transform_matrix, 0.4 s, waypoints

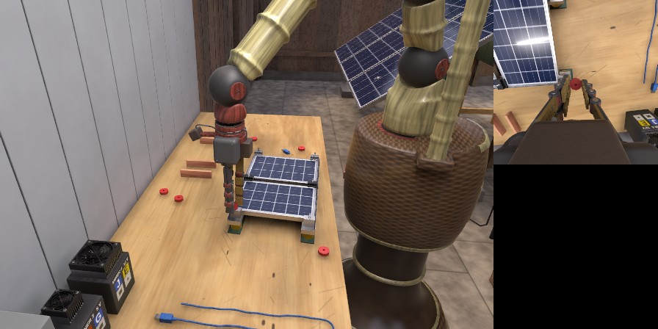R 420 476 108, 0 0 -100, -13 99 0, 24. Base. Camera 136 1117 584, 32 -82 -47, -93 -36 -1
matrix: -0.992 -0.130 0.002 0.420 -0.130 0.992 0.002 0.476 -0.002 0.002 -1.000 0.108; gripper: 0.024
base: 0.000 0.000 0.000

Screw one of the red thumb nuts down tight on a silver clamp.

matrix: -0.827 -0.563 -0.002 0.427 -0.563 0.827 0.003 0.443 -0.001 0.004 -1.000 0.106; gripper: 0.014
